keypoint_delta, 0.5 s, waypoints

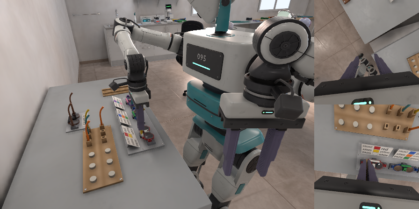R -80 441 624, 0 100 0, -32 0 95, 5. L 174 314 282, 0 100 0, -100 0 5, 60. Base. Camera 534, -2 48 88, 100 3 0

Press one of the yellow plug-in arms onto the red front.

R530508491500500503503500495 L500500500 B500500500
